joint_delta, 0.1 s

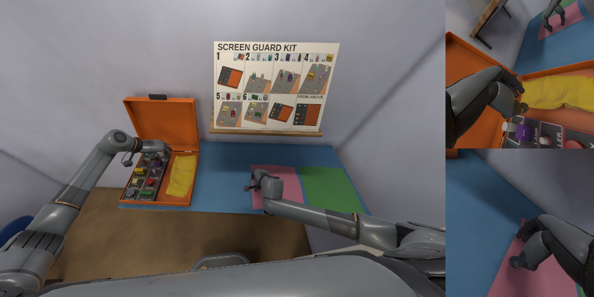R joints 10 56 -61 112 -6 -57 88, 460 -201 27, 2 3 -100, 99 -15 2, 46, tips 17 16 123, 26 78 125, 6 78 124, -15 79 121. L joints 19 44 -15 74 -97 65 112, 577 242 135, 8 -5 -100, -45 89 -8, 22, tips 17 -27 124, 25 -66 124, 6 -66 125, -14 -66 121. Torso joints 768. Base. Head -5 50. Camera 127 -7 719, 64 -6 -77, -9 -100 0

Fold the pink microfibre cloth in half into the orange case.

R498498500496496499505501t500500500i500500500m500500500r500500500 L500500500500500500500499t500501500i500500500m500500500r500500500 B500500500 E501500
